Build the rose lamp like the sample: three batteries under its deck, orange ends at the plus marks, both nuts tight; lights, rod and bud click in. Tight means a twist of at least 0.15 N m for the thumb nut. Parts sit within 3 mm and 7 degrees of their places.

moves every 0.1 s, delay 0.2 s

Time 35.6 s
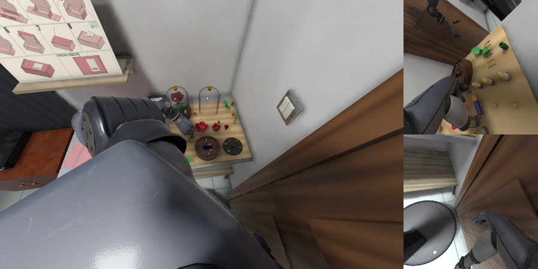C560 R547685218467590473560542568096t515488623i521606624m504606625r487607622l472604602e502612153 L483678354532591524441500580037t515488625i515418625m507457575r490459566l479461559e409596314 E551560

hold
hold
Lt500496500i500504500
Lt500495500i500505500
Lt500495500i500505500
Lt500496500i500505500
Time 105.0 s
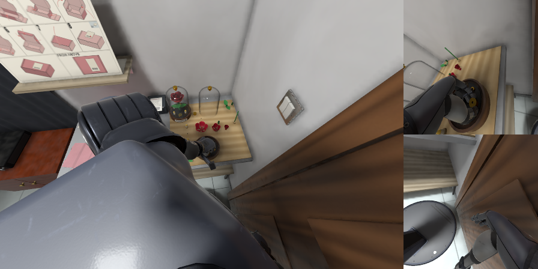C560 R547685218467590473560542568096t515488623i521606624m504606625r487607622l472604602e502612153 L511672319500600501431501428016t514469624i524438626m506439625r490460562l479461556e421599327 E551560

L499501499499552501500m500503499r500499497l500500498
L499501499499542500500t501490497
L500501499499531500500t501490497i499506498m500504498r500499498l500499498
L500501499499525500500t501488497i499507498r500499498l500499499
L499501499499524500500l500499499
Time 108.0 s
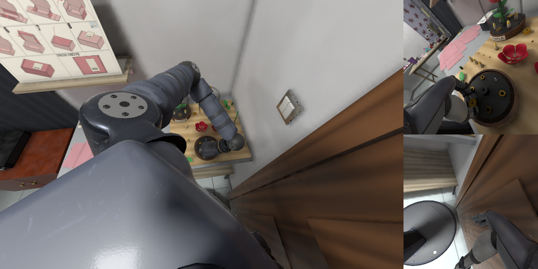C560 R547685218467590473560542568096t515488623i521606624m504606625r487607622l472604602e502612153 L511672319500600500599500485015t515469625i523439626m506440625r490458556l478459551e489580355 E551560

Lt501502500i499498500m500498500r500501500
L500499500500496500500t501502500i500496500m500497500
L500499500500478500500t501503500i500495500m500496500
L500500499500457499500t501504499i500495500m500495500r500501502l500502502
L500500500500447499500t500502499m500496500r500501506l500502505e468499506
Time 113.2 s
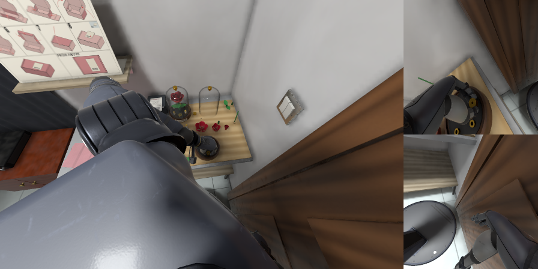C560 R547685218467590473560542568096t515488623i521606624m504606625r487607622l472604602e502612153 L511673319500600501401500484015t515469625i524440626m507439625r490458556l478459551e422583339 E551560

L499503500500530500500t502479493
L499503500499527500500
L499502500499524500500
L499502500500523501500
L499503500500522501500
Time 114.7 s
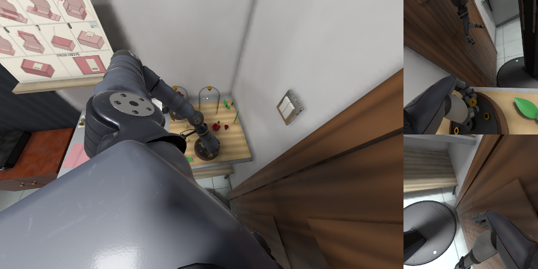C560 R547685218467590473560542568096t515488623i521606624m504606625r487607622l472604602e502612153 L511673319500600500430500571014t517469624i525439626m506441624r490457556l478458551e440571355 E551560

L499502499500523501500t498479493i497513495m500506498
L500502499500511501500
hold
L499501499
L499501499500501500500
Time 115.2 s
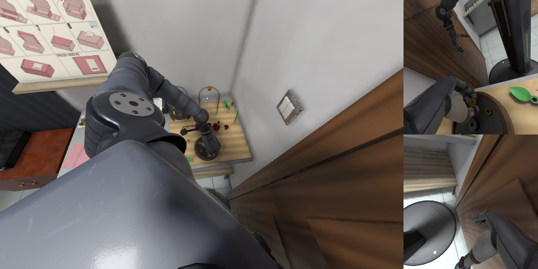C560 R547685218467590473560542568096t515488623i521606624m504606625r487607622l472604602e502612153 L511673319500600500450500587013t517468624i525439626m505442624r490457556l478458551e444573355 E551560

L499502499500517500500e514502504
L499502499500538501500
L500501500500535501500
L500501500499517501500t496480493i497514495m501504498
hold
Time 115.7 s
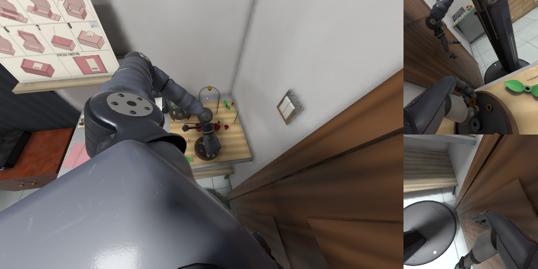C560 R547685218467590473560542568096t515488623i521606624m504606625r487607622l472604602e502612153 L511673319501600501475499597013t517468624i525439626m505442624r490457556l478458551e450574357 E551560

hold
hold
L499501499500516500500
L499501499500528500500
L499501500500521501500t494480493m500503499
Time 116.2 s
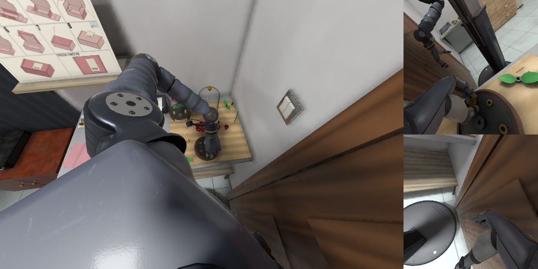C560 R547685218467590473560542568096t515488623i521606624m504606625r487607622l472604602e502612153 L511673319500600500489500599013t517468624i525439626m506442624r490457556l478458551e453575357 E551560

hold
hold
L499503500
L499504500500503500500
L499504500500515500500e515502501
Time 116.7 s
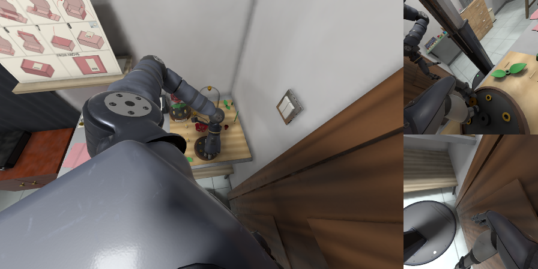C560 R547685218467590473560542568096t515488623i521606624m504606625r487607622l472604602e502612153 L511673319500600500515500599012t517468624i524439626m506442624r490457556l478458551e458577358 E551560

L499503500501526500500e524503501
L499503500501520501500t493480492m501502500
hold
L497503501500502500500t495481493i497514495m501499501
Lt502483494
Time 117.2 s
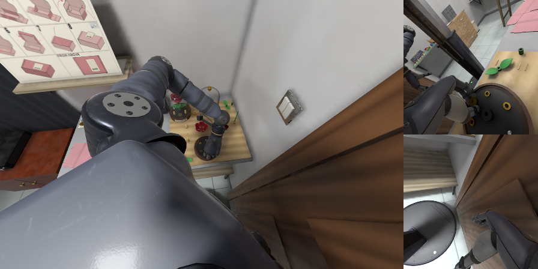C560 R547685218467590473560542568096t515488623i521606624m504606625r487607622l472604602e502612153 L511674319500600500539500592011t515467624i524438626m506444623r490457556l478458551e465578358 E551560

hold
Lt503487496i498511497
L497500501t501496499i500504499m500499500
L496497501t500501500i500499500
Lt499502500i500498500m500498500
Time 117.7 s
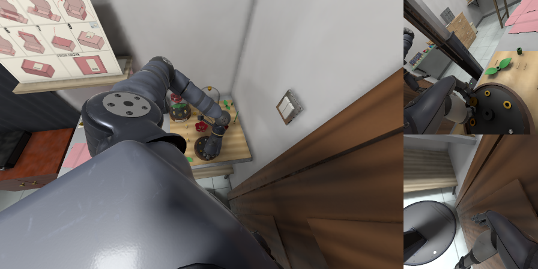C560 R547685218467590473560542568096t515488623i521606624m504606625r487607622l472604602e502612153 L511674319500600500540500591009t510466623i524438626m506445623r490457556l478458551e465578358 E551560

L498498501t499503500i499498500m500497500
L500498501t500504500i500497500m500496500
Lt502507500i500495499m500489500r500502503l501502503
Lt504506501i500496499m501488501r500501503l500501503
Lt504504500m501489501r500502506l500501504
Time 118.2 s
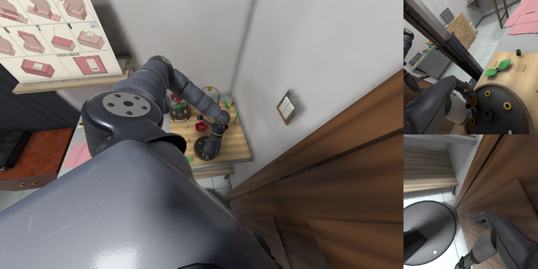C560 R547685218467590473560542568096t515488623i521606624m504606625r487607622l472604602e502612153 L511673319500600500541500591017t509469624i524434626m506441624r490457556l478458551e465578358 E551560

L500500500t503502501m500497501r500501504l500501502
Lt502501500m500501501r500500502l501502504
Li500501500r500500502
Lt501500500r500500502l501501504
Lr500500502l501500502
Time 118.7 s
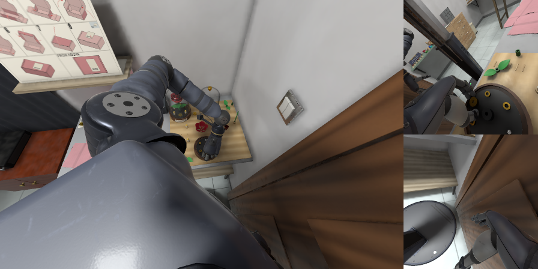C560 R547685218467590473560542568096t515488623i521606624m504606625r487607622l472604602e502612153 L511673319500600500541500591030t514475624i524431625m506430625r490459562l478460556e465578358 E551560

Lr500500502
hold
L500499500t500502500i500497500m500498500
L500492500r500501501
L502484502500498500500
L510478512500490500500
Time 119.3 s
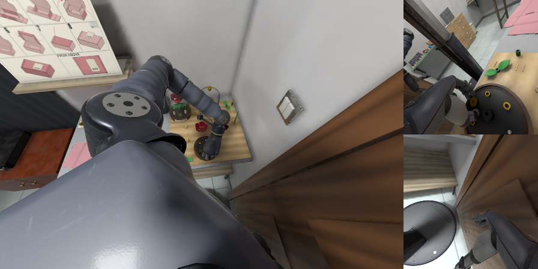C560 R547685218467590473560542568096t515488623i521606624m504606625r487607622l472604602e502612153 L510672319500600500541500591031t515476624i524430625m507430626r490459565l479461559e465578358 E551560

L518475523500482500500
L523472534500477500500
L523470542500474500500e489483503
L522469547500472500500e490482503
L519470549500472500500
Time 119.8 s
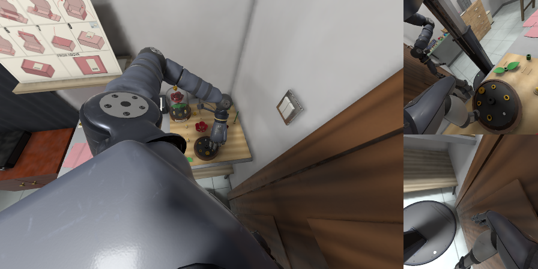C560 R547685218467590473560542568096t515488623i521606624m504606625r487607622l472604602e502612153 L519659331500600500513500599034t515477624i524429625m507429626r490460566l479461559e460572360 E551560

L513471550500472500500
L509471551501472500500
L504471552501473500500
L500472553500473499500
L495473553500472499500
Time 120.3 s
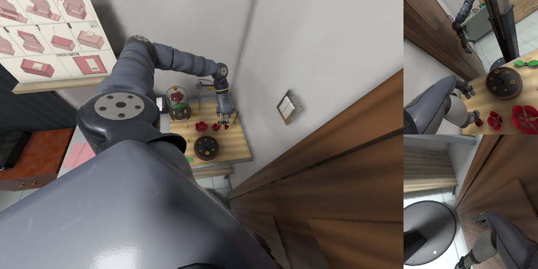C560 R547685218467590473560542568096t515488623i521606624m504606625r487607622l472604602e502612153 L527642358499600500461499592034t515477624i524429625m507429626r490460566l479461559e453564360 E551560

L491474553501472500500
L485475552501472500500e487488498
L481478550500473500500
L479483545500476500500
L479489537501479500500
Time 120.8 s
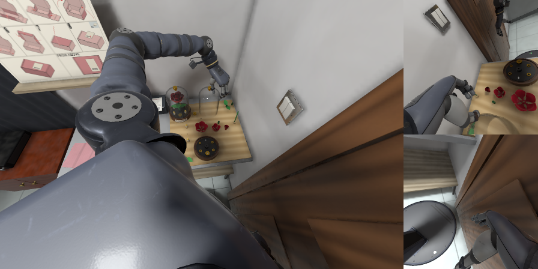C560 R547685218467590473560542568096t515488623i521606624m504606625r487607622l472604602e502612153 L522628387500600500420500560034t515477624i524429625m507429626r490460566l479461559e445559359 E551560

L484497525501485500500
L490504513501491500500
L496505505
L499502501500499501500
L500500500
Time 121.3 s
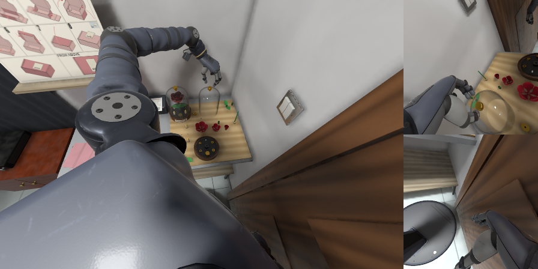C560 R547685218467590473560542568096t515488623i521606624m504606625r487607622l472604602e502612153 L514625402500600500406500534034t515477624i524429625m507429626r490460566l479461559e441557357 E551560

L500500500500500500500
hold
hold
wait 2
Le499505499
Le498511498
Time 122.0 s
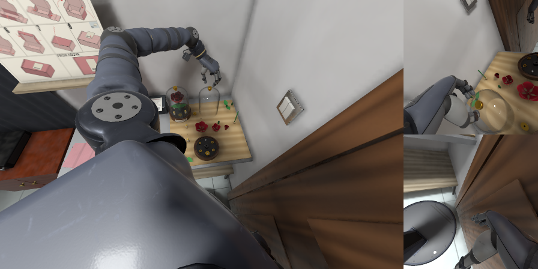C560 R547685218467590473560542568096t515488623i521606624m504606625r487607622l472604602e502612153 L513625402500600500406500533034t515477624i524429625m507429626r490460566l479461559e441557357 E551560

L500500499
Le498509498
Le498513497
Le499514497
Le500514497
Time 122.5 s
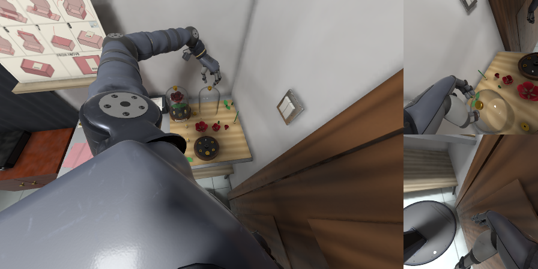C560 R547684218467590473560542568096t515488623i521606624m504606625r487607622l472604602e502612153 L513625402500600500406500533034t515477624i524429625m507429626r490460566l479461559e440561357 E551560

Le500513497
Le500513497
Le501515497
Le502517496
Le503517496
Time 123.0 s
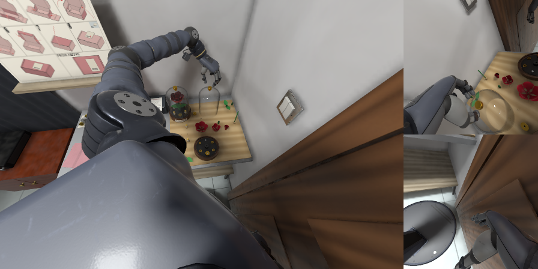C560 R547685218467590473560542568096t515488623i521606624m504606625r487607622l472604602e502612153 L513625402500600500406500533034t515477624i524429625m507429626r490460566l479461559e440568355 E551560

Le504517496
Le506519496
Le508521495
Le509522494
Le511522494
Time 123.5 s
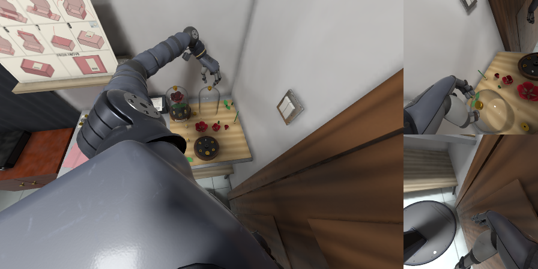C560 R547685218467590473560542568096t515488623i521606624m504606625r487607622l472604602e502612153 L513625402500600500406500533034t515477624i524429625m507429626r490460566l479461559e442578353 E551560

Le513522494
L501499500e516521494
Le518521493
Le518518494
hold
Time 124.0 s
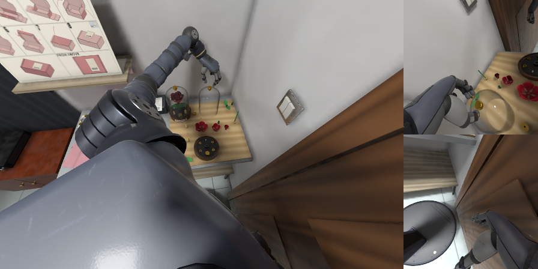C560 R547685218467590473560542568096t515488623i521606624m504606625r487607622l472604602e502612153 L513625402500600500406500533034t515477624i524429625m507429626r490460566l479461559e448590350 E551560

hold
hold
L500506500
L500512500
L500516500
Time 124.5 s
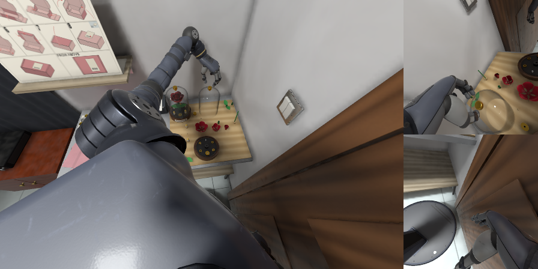C560 R547685218467590473560542568096t515488623i521606624m504606625r487607622l472604602e502612153 L513625402500600500406500533034t515477624i524429625m507429626r490460566l479461559e453595348 E551560

L500517501
L500516500
L500512500
L500508500
L500505500
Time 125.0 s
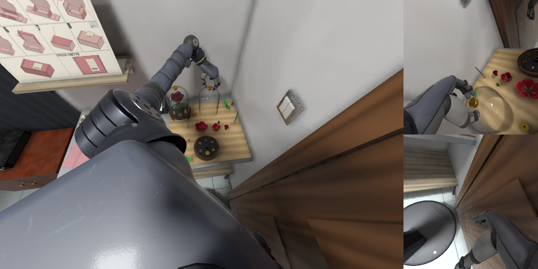C560 R547685218467590473560542568096t515488623i521606624m504606625r487607622l472604602e502612153 L513634402500600500406500533034t515477624i524429625m507429626r490460566l479461559e453597347 E551560

hold
hold
Lt500496500i500504500m500505500
Lt500495500i500505500
Lt500495500m500506500
Lt500496500i500505500m500506500
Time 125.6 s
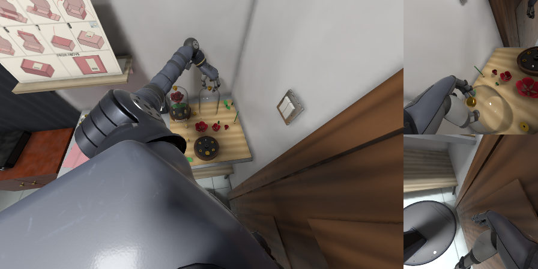C560 R547685218467590473560542568096t515488623i521606624m504606625r487607622l472604602e502612153 L513636402500600500406500533032t515477624i524429625m507430626r490460566l479461559e453597347 E551560

Lt500496500i500505500m500506500
Lt500496500i500505500m500506500
Lt500496500i500505500m500501499
Lt500498500i499501500m500503499
Lt501492498i499503499m499505498r500500498l500500499
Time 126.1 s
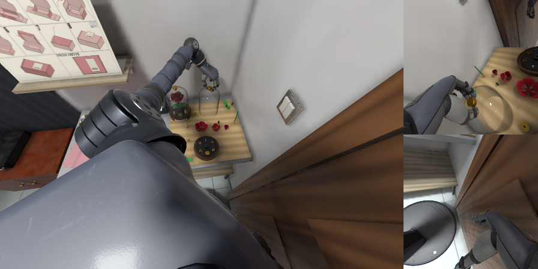C560 R547685218467590473560542568096t515488623i521606624m504606625r487607622l472604602e502612153 L513635402500600500406500533018t515471625i524437626m507438626r490460566l479461559e453597347 E551560

Lt501487496i498506498m499508497r500500497l500500497
Lt502484495i499507498m499509497l501500497
Lt502484495i499508498m500509497r500500497
Lr500500497l501499497
Lt501484495
Lr500500497l500500498
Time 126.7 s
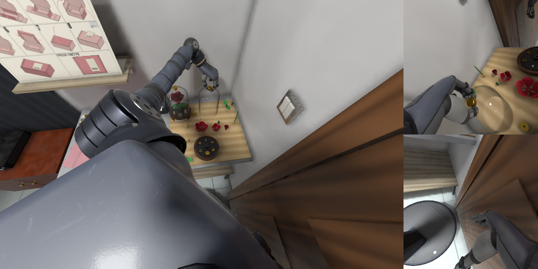C560 R547685218467590473560542568096t515488623i521606624m504606625r487607622l472604602e502612153 L513635402500600500406500533015t515469624i524439625m506440625r490460563l479461556e453597347 E551560

L501499499r500499497l500500498
L501496499
L501492499
L506489498r500499498l500499499
L512488496
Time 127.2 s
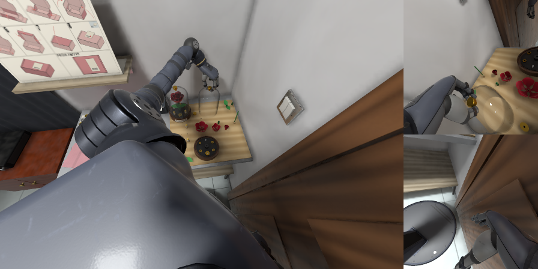C560 R547685218467590473560542568096t515488623i521606624m504606625r487607622l472604602e502612153 L513635402500600500406500533015t515469624i524439626m506440625r490459558l479460553e453597346 E551560

L519489493
L523492492r499499499l500499499
L522495493
L518498494
L511502496
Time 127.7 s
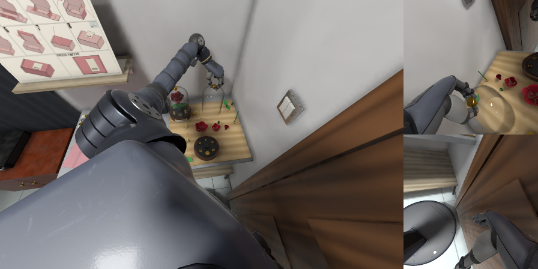C560 R547685218467590473560542568096t515488623i521606624m504606625r487607622l472604602e502612153 L521630399500600500406500533015t515469624i524439626m506440626r490458557l478459552e457597347 E551560

L504505498
hold
hold
L500499500
hold
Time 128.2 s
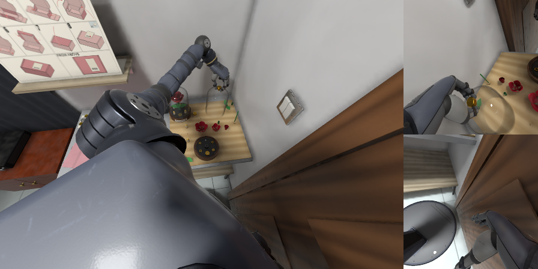C560 R547685218467590473560542568096t515488623i521606624m504606625r487607622l472604602e502612153 L526631398500600500406500533014t515469624i524439626m506440626r490458556l478459551e460598347 E551560

hold
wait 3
L500499499
Lt500484495r500499499
hold
hold
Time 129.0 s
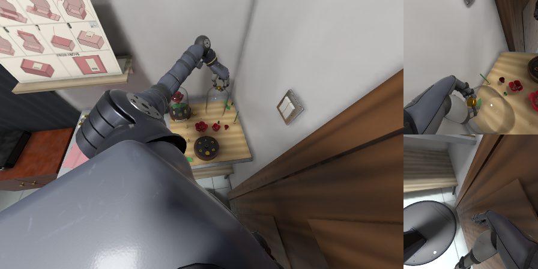C560 R547685218467590473560542568096t515488623i521606624m504606625r487607622l472604602e502612153 L526632398500600500406500533014t515469624i524439626m506440626r490458556l478459551e460598347 E551560

L500502500
L500504500
L500506499
L500505499
L500504500
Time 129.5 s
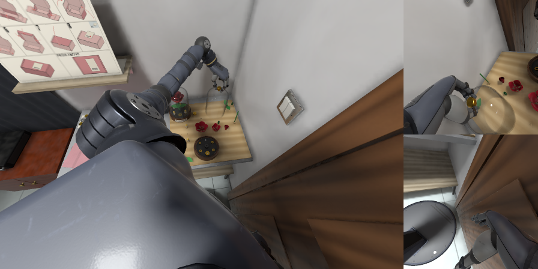C560 R547685218467590473560542568096t515488623i521606624m504606625r487607622l472604602e502612153 L526633398500600500406500533014t514469624i524439626m506440626r490457556l478459551e460599347 E551560

L500503500
hold
L500502499t500488496i499505498m500506498
L500502500t500496499i500502499m500502499
Lt500501500i500499500m500499500
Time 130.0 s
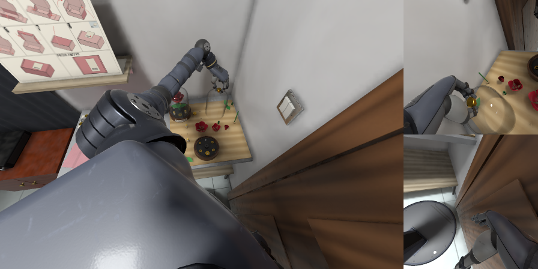C560 R547685218467590473560542568096t515488623i521606624m504606625r487607622l472604602e502612153 L526635398500600500406500533014t514469624i524439626m506440626r490457556l478459551e460599347 E551560

Lt500502500i500497500m500497500
Lt500502499i500496500m500496500
Lt500503499i500495500m500495500
Lt500508500i500491500m500490500r500502504l500500503
Lt500508500i500493500m500492500r500501504l500501503
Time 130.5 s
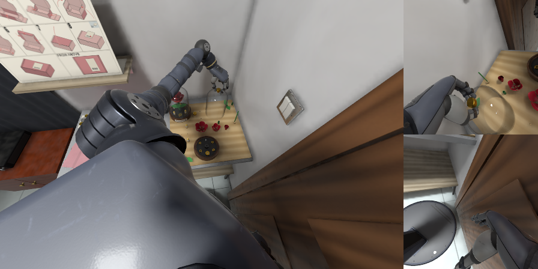C560 R547685218467590473560542568096t515488623i521606624m504606625r487607622l472604602e502612153 L526635398500600500406500533020t514472624i524437625m506438625r490457556l478459551e460599346 E551560

Lt500506500r500502507l501502506
Lt501500500l500501504
Lr500500504l500500503
Lt500497500r500500502l500500502
Lr500500502
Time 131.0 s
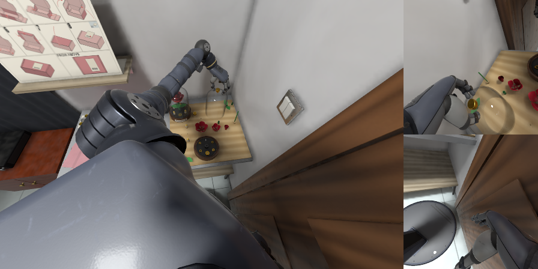C560 R547685218467590473560542568096t515488623i521606624m504606625r487607622l472604602e502612153 L526635398500600500406500533037t515481624i524429625m506428625r490460562l478460556e460599346 E551560

Lr500500502
Lr500500502l501500501
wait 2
L500493500l500501501
L500484499
L499476496500503500500t501494499i499503499m500503499r500500499l500500499
L496475490500509500500t500499500i500501500m500501500r500500499l501500500
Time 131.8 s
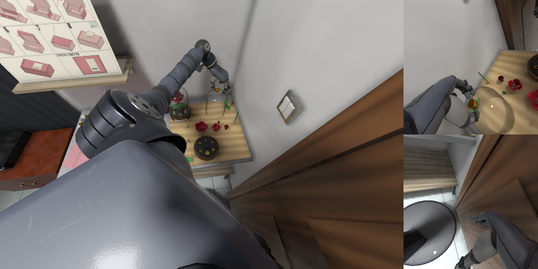C560 R547685218467590473560542568096t515488623i521606624m504606625r487607622l472604602e502612153 L526634398500600500406500533035t515478624i524429625m506428625r490460566l479461559e460599347 E551560

L488489478498519501500t501492499i499504500m500504499l501500499
L480506467497530502500t500502501i500498501m500499501l500500501
L473519467497535502500i500499501r500500501e481493500
L468524473497536502500i500499500e476483505
L463528485497536503500e482479508
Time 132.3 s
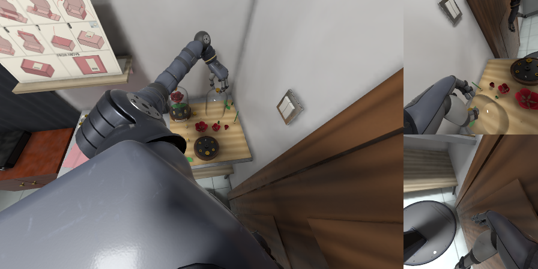C560 R547685218467590473560542568096t515488623i521606624m504606625r487607622l472604602e502612153 L521627389498600499418499558027t516473624i523431625m506431625r490460566l479461559e457597348 E551560

L461530497498536503500e494479511
L463530510498536503500e507481512
L466528519498535503500e518483513
L471523523499531503500e523488511
L478517522500526503500
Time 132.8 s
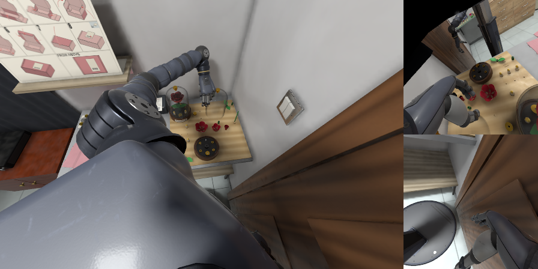C560 R547685218467590473560542568096t515488623i521606624m504606625r487607622l472604602e502612153 L502642383492600498473499596032t515476625i523430625m506429626r490460566l478461560e451587352 E551560

L486513516501520502500
L493509510501513502500
L497505505501507501500
hold
L500501500500500500500
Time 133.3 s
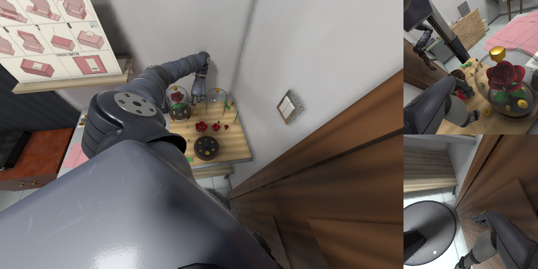C560 R547685218467590473560542568096t515488623i521606624m504606625r487607622l472604602e502612153 L491651393488599502516500599032t515477625i523430625m506429626r490460566l478461560e462584355 E551560

hold
hold
hold
R500505500e500504500 L501504499e500504500
R500512500e500512500 L500512499e500512500
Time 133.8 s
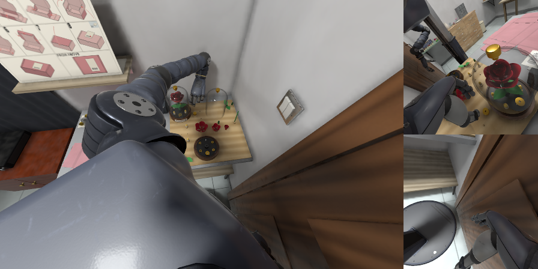C560 R547685218467590473560542568096t515488623i521606624m504606625r487607622l472604602e502612153 L491652394488599502518500598032t515477625i523430625m506429626r490460566l478461560e462584355 E551560

R500520500e500519500 L500520500e501519500
R500525500e501522500 L500525501e502522500
R500525500e501522500 L501525500e502522500
R500523500e500521500 L500523500e501522500
R500520500e499520500 L500520500e500521500
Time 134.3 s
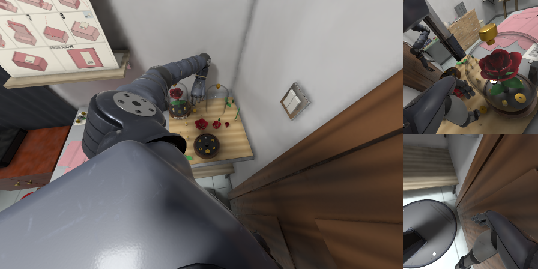C560 R547686218467590473560542568096t515488623i521606624m504606625r487607622l472604602e502611153 L491654394488599502518500598032t515477625i523430625m506429626r490460566l478461560e463584355 E551560

R500519499e499520500 L500519500e499520500
R500515499e499520499 L500515500e497519501
R500508500e499513499 Le496512501
L500501500
hold
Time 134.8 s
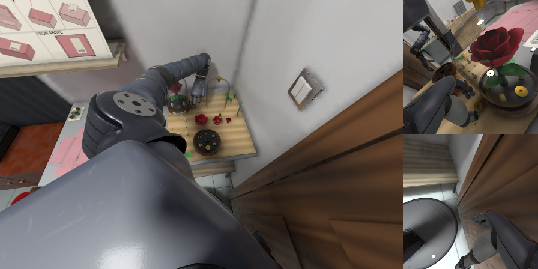C560 R547685218467590473560542568096t515488623i521606624m504606625r487607622l472604602e502611153 L491652394488599502518500598032t515477625i523430625m506429626r490460566l478461560e463584355 E551560

hold
hold
hold
hold
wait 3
L500505500
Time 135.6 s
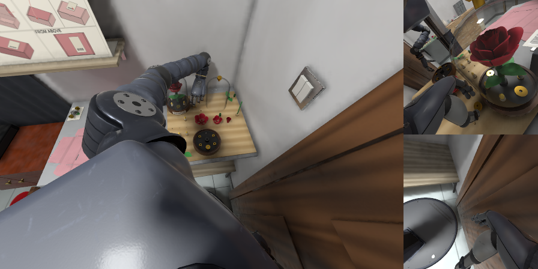C560 R547685218467590473560542568096t515488623i521606624m504606625r487607622l472604602e502612153 L491652394488599502518500598032t515477625i523430625m506429626r490460566l478461560e462584356 E551560

L500510500
L500513500
L500514500
L500513499
L500510499
